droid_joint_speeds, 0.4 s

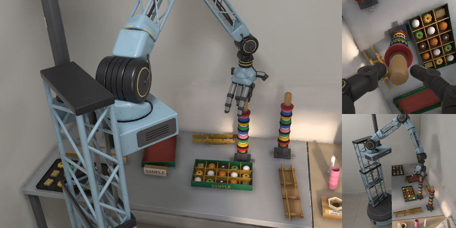R joints -35 53 -29 104 43 34 137, 698 154 1091, 1 0 -100, -92 -38 -1, 37, tips 0 -32 175, 30 106 171, 0 28 177, -30 106 171. Torso joints 819. Base. Camera -409 -1048 2009, 44 74 -51, 84 -54 -6

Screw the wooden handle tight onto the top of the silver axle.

[0.03, -0.17, -0.08, -0.02, -0.19, 0.17, -0.17, 0.55, 0.000, -0.031, 0.000, 0.000, 0.023, -0.019, 0.000, 0.032, 0.000, 0.000, 0.022, -0.019, 0.000, 0.000, 0.000, 0.000]
